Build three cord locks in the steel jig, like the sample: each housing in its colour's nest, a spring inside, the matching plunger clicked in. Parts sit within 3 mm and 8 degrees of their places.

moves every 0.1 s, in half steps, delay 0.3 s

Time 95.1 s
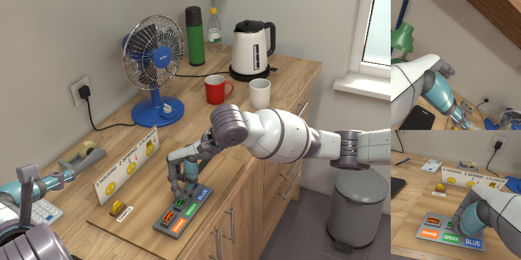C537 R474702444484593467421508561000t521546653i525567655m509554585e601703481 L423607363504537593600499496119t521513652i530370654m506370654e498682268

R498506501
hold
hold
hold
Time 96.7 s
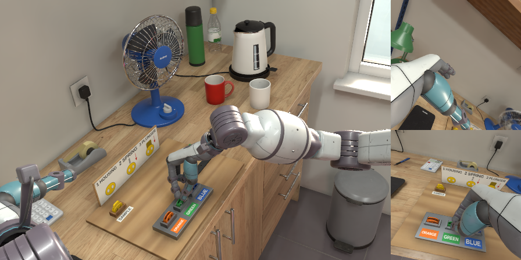C537 R474703445484593467421508561000t521547653i525566654m509554585e601703481 L423607363504537593600499496119t521513652i530370654m506370654e498682268

Rt500497500i499505500
Rt500498500
Ri499504500m500500502
Rt500499500i499503500m500499504
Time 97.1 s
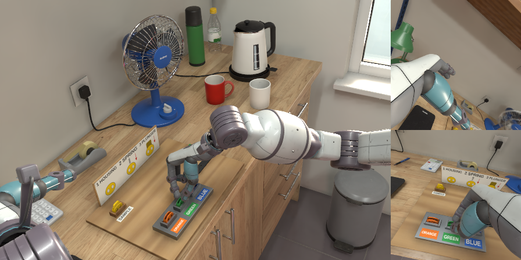C537 R474703445484593467421508561000t521544653i525569654m509554585e601703481 L423607363504537593600499496119t521513652i530370654m506370654e498682268

Rm500500506
R500498500m500499504
R500496500i500501501m500500503
R500490500m500501502
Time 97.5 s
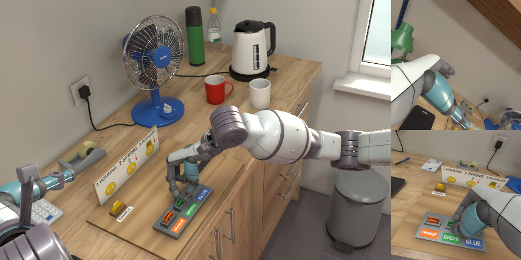C537 R474703445484593467421508561001t521542653i524574654m509554588e601703481 L423607363504537593600499496119t521513652i530370654m506370654e498682268

R500484500m500501502
R499478498
R499482498
hold
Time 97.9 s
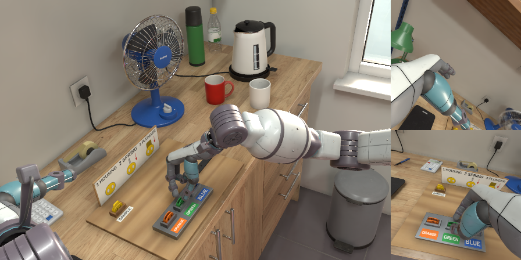C537 R474701445484593467421508561002t521542653i524575655m509554592e601703481 L423607363504537593600499496119t521513652i530370654m506370654e498682268

hold
hold
Rt500497501i499504500
Rt500485503i498518502
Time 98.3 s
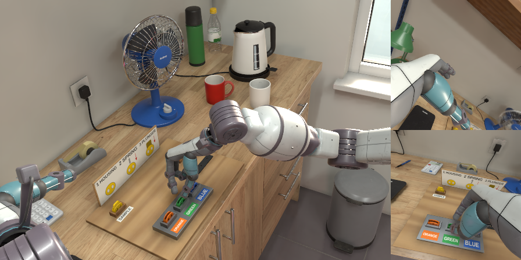C537 R474699444484593467421508561003t521542653i524575655m509554593e599702481 L423607363504537593600499496119t521513652i530370654m506370654e498682268

Rt500466503i498537501
Rt501457500i499542499
Rt501460497i500536496
Rt500474496i500520496
hold
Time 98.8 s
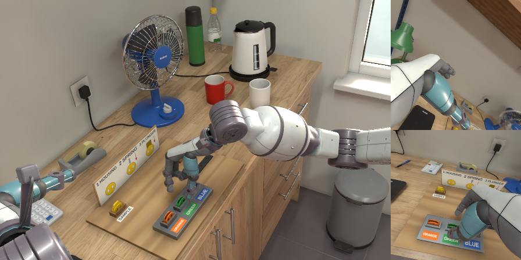C537 R474699444484593467421508561038t521520656i522601657m509554593e599702481 L423607363504537593600499496119t521513652i530370654m506370654e498682268

Ri500503499
hold
R500498500
R500492500t500503501
